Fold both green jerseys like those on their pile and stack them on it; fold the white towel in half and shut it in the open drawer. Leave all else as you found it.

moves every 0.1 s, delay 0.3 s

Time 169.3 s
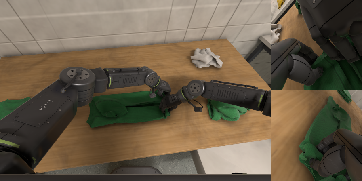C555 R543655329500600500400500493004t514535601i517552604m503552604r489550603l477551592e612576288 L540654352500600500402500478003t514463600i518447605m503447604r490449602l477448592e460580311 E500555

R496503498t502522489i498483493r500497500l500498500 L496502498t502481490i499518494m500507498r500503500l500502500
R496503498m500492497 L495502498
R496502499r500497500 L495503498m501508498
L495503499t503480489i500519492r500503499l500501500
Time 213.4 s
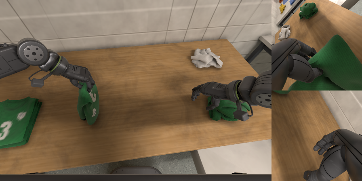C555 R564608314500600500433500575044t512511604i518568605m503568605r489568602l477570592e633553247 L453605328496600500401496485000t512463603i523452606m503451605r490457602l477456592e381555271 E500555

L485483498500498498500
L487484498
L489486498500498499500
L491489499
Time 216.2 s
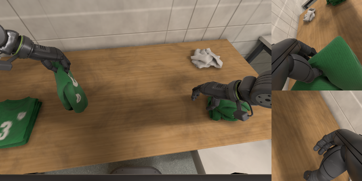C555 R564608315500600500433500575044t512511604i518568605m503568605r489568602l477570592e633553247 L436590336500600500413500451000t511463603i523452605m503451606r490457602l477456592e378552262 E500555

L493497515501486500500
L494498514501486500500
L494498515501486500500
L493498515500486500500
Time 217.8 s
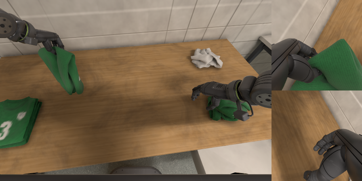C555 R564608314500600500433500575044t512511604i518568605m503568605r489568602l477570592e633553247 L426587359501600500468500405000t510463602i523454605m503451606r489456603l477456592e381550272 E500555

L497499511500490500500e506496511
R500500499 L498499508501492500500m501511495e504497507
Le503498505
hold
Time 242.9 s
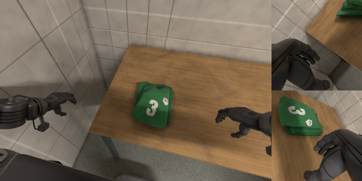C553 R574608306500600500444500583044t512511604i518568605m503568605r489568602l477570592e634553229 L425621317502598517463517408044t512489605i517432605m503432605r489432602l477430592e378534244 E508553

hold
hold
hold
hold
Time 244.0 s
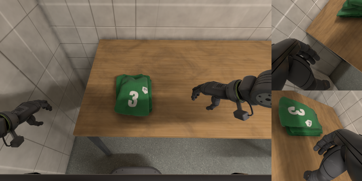C555 R564607315500600499434500575044t512511604i518568605m503568605r489568602l477570592e633552247 L415620306500599517476517404044t512489605i517432605m503432605r489432602l477430592e378532227 E500555

R500485499e500482500 L500484499
hold
hold
hold
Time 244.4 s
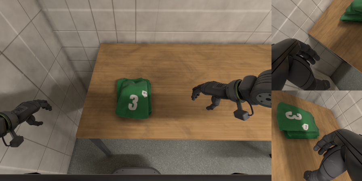C554 R564608315500600500434500575044t512511604i518568605m503568605r489568602l477570592e633552247 L415620306500598517476517404044t512489605i517432605m503432605r489432602l477430592e378533228 E500555

R498500503501501500500r500501500 L504500503i500499500
R496502507501502500500t501499500i500501500m500501500 L508500508500501500500t500501500m500499500r500499500l500499500
R493505513502503500500 L513501514501502500500
R490507517503504500500r500501500l500501500 L517502519501503501500i500499500
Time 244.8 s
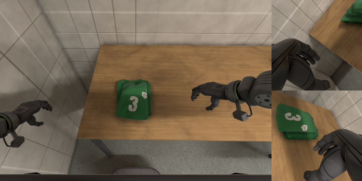C554 R564608315500600500434500575044t512511604i518568605m503568605r489568602l477570592e633553247 L415620306500598517476517404044t512489605i517432605m503432605r489432602l477430592e378534228 E500555

R487509520504506500500t500499500i500501500m500501500 L521503523501503501500t500501500m500499500
R484510520504506501500t500499500i500501500m500501500r500501500l500501500e494514526 L524503524501503500500t500501500i500499500m500499500r500499500l500499500
R483511519504506501500 L525504524502503500500i500499500
R483511518505506501500t500499500i500501500m500501500r500501500l500501500 L526504522502503500500t500501500i500499500m500499500r500498500
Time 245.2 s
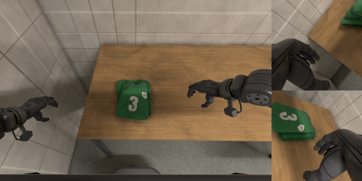C554 R560611321500600503437498578046t513510604i518569605m503569605r489569602l477571592e632555255 L421621313499598518473517405046t512490605i517431605m503431605r489431602l477429592e376540235 E500555

R483511516505507500500t500499500 L527505521502503501500i500499500r500499500
R482512514505506500500t500498500i500501500m500501500r500502500 L527505520502503501500t500502500i500499500m500498500r500499500l500499500
R482512513505506501500i500501500m500501500r500501500 L527505518503503501500i500499500m500499500
R482513511505506501500i500502500m500501500r500501500l500501500 L527506516i500499500m500499500r500499500
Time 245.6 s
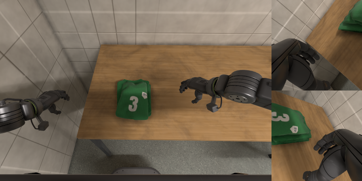C555 R554615327500600507443494582048t513509604i518570605m503570605r489570602l476572592e630561264 L429623321500598519470518407048t512491605i517430605m503430605r489429602l477428592e374551243 E500555

R481513509505506501500i500501500m500501500r500501500 L526507514503502500500i500499500m500499500
R481513507504505501500t500499500i500501500m500501500 L527507512502502500500t500501500i500498500r500499500l500499500
R480513506504505501500m500501500l501501500 L527507510502502500500i500499500
R480514505505505501500t500499500i500501500m500501500r500501500 L527507508502502500500t500501500i500499500m500499500r500499500
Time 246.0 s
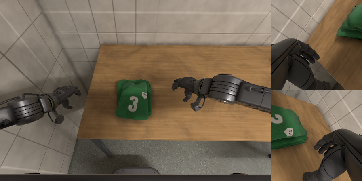C555 R549619332500599512449490585050t513508604i518571605m503571605r489571602l476573592e627565269 L438625327499598521467520408050t512492605i518429605m503429605r489429602l477427592e375560248 E500555

R480514503505505501500m500501500 L527508506503502500500
R480514501505505501500 L527508503503502501500
R479514499504505501500 L528509501
R478515497504505501500 L528509499502502500500
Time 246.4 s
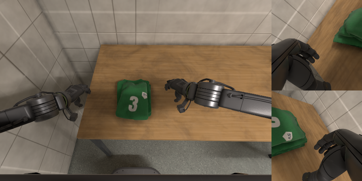C555 R542624334500599517455485588052t513507604i518572605m503572605r489572602l477575592e622572276 L447628331500597523465522409052t512493605i518428605m503428605r489428602l477426592e378571255 E500555

R476515494504504501500 L530509497503502500500
R474514490504504501500e479524512 L531510495e517526513
R472514486505504501500e477525511 L533511493503501500500e519527513
R471515484505504501500 L533511492503501500500
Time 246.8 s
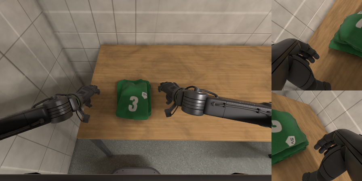C555 R534629334500598522460480590052t513507604i518572605m503572605r489573602l477574592e617580280 L456631332500597526463524410053t512493605i518428605m503428605r489428602l477426592e383581260 E500555

R472516483504504501500 L533512491
R473517482504504501500 L532513491502501500500
R474517482504504501500 L530515491503501500500
R476518483504503501500 L527516491503501500500
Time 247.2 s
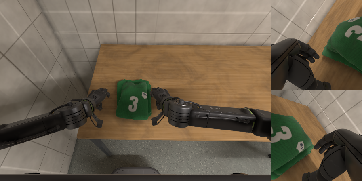C555 R524635329500596527465474590053t513507604i518572605m503572605r489573602l477574592e607591284 L469636330500596530461527412053t512493605i518428605m503428605r489428602l477426592e391593265 E500555

R480519486504503501500 L522517491503501500500
R484521488504503501500e481527485 L518518493503501500500
R488524491504504502500e484529478 L514521494504501500500
R490526493504504502500e485528474 L511524494
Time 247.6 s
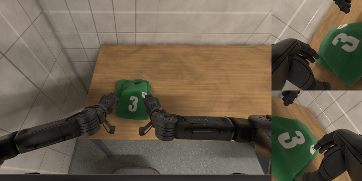C555 R515641324500595532470470590053t513507604i518572605m503572605r489573602l477574592e598601283 L479641327500595532460530413053t512493605i518428605m503428605r489428602l477426592e398601266 E500555

R493527494504503501500e487525474 L508527494503500500500
R495526495504503501500e489522475 L506526496503500500500
R497522497e491517478 L503523497503500500500
R498518498502502501500e493512483 L502518497503500500500
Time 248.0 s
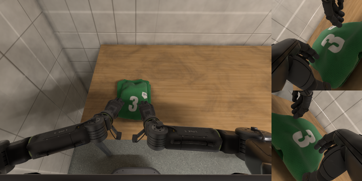C555 R511650322500593536474465590053t513507604i518572605m503572605r489573602l477574592e593611275 L483649326500593536460533415053t512493605i518428605m503428605r489428602l477426592e403607264 E500555

Re496507490
R500505498 L500505498
R501501499501500500500
L500500499
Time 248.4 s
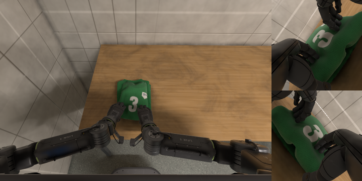C555 R510657321500592538477463590053t513507604i518572605m503572605r489573602l477574592e590615269 L484656325500592539460536416053t512493605i518428605m503428605r489428602l477426592e405610261 E500555

hold
hold
hold
hold
R501499499 L501499500
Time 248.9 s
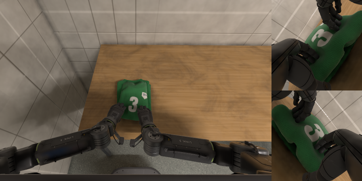C555 R511657321500592539477462590053t513507604i518572605m503572605r489573602l477574592e590616269 L484656325500592539460536416053t512493605i518428605m503428605r489428602l477426592e405610261 E500555

hold
hold
hold
L500500499
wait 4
R500500501t500501500i500499500m500499500r500499500 L500500500t501498500i500501500m500501500r500504500l500504500
R500501501501500500500t500502500i500497500m500497500r500497500l500499500e498503495 Lt501492500i500504500m500502500r500506500l500506500
R500501502t500507500m500498500r500494500l500494500e497505492 L500500501t500498500i500502500m500501500r500504500l500503500
Rt500503500m500498500r500498500l500499500e497505491 L500500501t500489499i500507500m500504500r500504500l500503500
R500500501501500500500t500505500i500497500r500495500l500496499 L500500501501500500500t500501500i500502500m500502500r500499500l500499500
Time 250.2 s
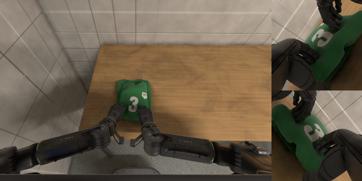C555 R511657322500592539477462590052t513507604i518572605m503572605r489572602l477574592e590615269 L484657325500592539460536416052t512492605i518428605m503428605r489429602l477428592e405610261 E500555

R500500501t501512499i500493500m500496500r500496500l500495500 L500500501t500495500i500503500r500503500l500503500
R501500502501500500500t500501500i500499500m500499500r500498500l500497500 L500500501t500503500m500503500r500501500l500500499
Rt500511499i500494500m500496500r500496500l499496500 L500500501501500500500t500499500i500503500r500502500l500501500
R501499501501500500500t501520495i499488498m500492499r500495500l500495500 L500500501t500496500m500502500r500504500l500504500
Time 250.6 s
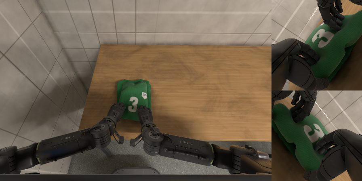C555 R510657322500592540477461589045t513512604i518569605m503570605r489567602l477570592e590617266 L484657326500592540460536416042t513486604i517433605m503431605r489433602l477431592e405610262 E500555

R500499501t502526492i499485497m500490498 L500500501501500500500t501485497i500508499m500503499
R500500501501500500500t502518494i499488497m500491498r500495500l500495500 L500500501t502474493i500513498m500507499r500504500
R500500501t500506498i500494499m500495499r500495500l500495500 L500500501501500500500t503470489i500517496m500510498r500504500l500503500
R500500501501500500500t499497502i500498500m500499500r500498500l500498500 L500499501t502480493r500505500l500504500
